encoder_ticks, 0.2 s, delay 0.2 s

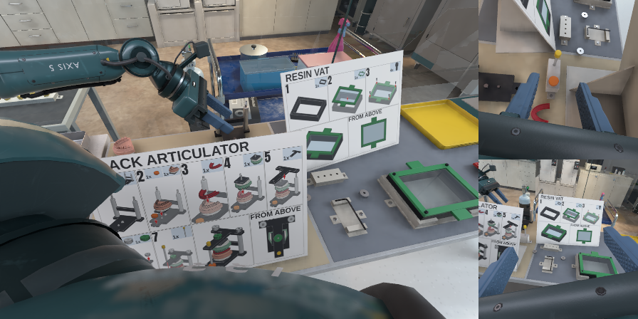R joints -49 48 81 144 -47 55 -54, 288 -279 1264, 67 72 -18, 73 -59 35, 110. L joints 61 90 -67 118 -68 44 -36, 433 299 1085, 44 -57 -70, -79 -62 0, 48. Torso joints 486. Base. Head 33 47. Camera 96 43 1413, 57 37 -74, 55 -84 0
1493,2590,2964,3683,1511,2671,1430,110,2737,3076,1289,3391,1278,2550,1641,48,486,0,0,2048,2425,2588

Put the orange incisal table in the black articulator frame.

1493,2590,2965,3684,1511,2671,1430,110,2732,2934,1173,3293,1230,2492,1562,48,486,0,0,2048,2424,2587
